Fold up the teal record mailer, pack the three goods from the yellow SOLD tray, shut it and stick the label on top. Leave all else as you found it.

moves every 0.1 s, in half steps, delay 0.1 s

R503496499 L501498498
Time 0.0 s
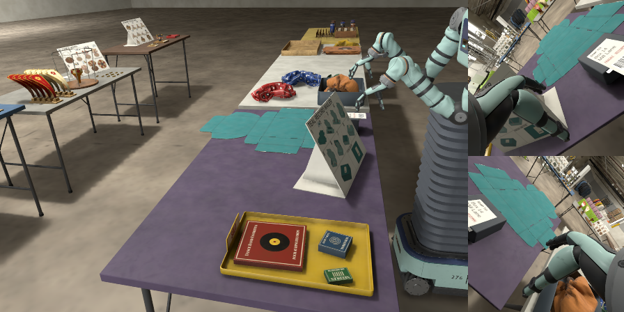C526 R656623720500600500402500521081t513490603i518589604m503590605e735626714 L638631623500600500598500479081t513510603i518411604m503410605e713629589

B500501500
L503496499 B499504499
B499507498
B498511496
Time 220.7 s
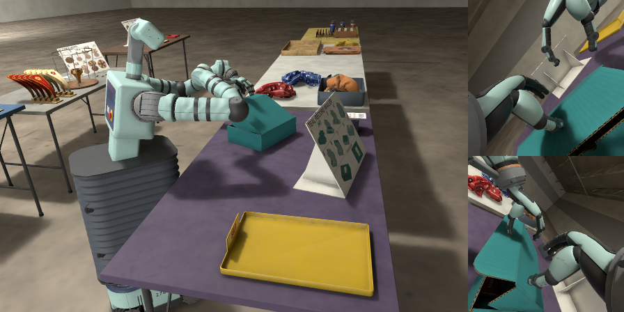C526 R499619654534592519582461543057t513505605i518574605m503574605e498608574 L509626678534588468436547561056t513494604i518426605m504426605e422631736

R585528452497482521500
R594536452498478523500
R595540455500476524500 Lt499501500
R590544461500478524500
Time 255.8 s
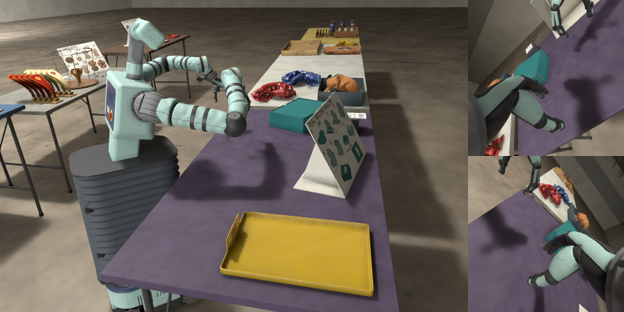C526 R504636653501600500549500587057t513505605i518574606m504575605e495618563 L480637702499600499401499516057t513496605i518426605m504426605e402597756

hold
hold
hold
R496492498 L498492499
R496478498e497472497 L497478497501500498500e500486496
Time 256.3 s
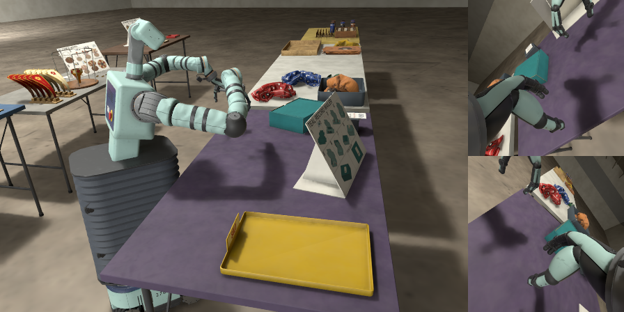C526 R504637653501600500549500587057t513505605i518574606m504575605e495619563 L480637702499600499401499516057t513496605i518426605m504426605e402597756

R496462498501500498500e493442492 L497462497e495470491
R495450498e487428490 L495450498e492458488
R495444498e487426494 L495446498e492454488
R496446498e488432497 L496446498e494456489
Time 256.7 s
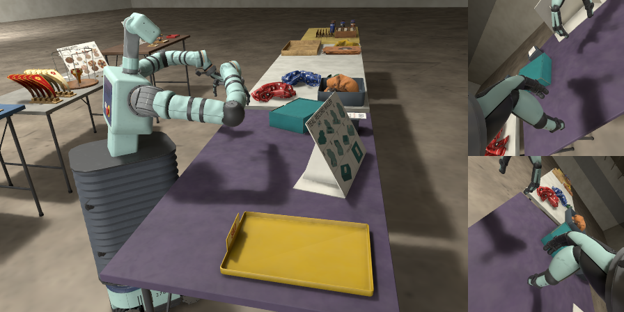C526 R504628652502600500549499587057t513505605i518574606m504575605e494607561 L480628702500600500401500516057t513496605i518426605m504426605e400590754

R500458500e487446499 L500458500e496464489
R500460500e487450499 L500460500e496464489
R500460500e487452499 L500460500e494462489
R498458499e487452501 L498460499e496462489
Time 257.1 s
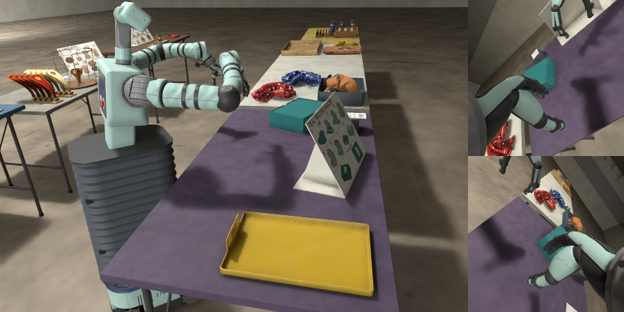C526 R504617653502600500549499587057t513505605i518574606m504575605e490590560 L480617702500600500401500516057t513496605i518426605m504426605e398578752

R498456499e487450501 L496458498e496460489
R496456498e488450501 L496456498e496460489
R498462499e488454501 L500460500e498464490
R500464500e490454502 L500464500e498466490
